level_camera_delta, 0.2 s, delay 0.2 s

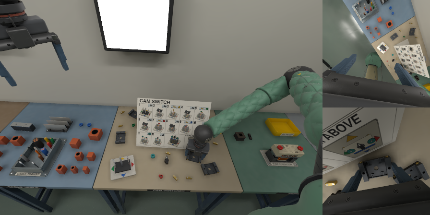R 233 779 431, 0 100 0, 97 0 -24, 83. L -308 213 344, 0 100 0, 71 0 70, 110. Base. Camera 1681, 4 69 73, 100 -5 0

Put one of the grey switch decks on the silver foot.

R484475497500498500495 L500500500500500500500
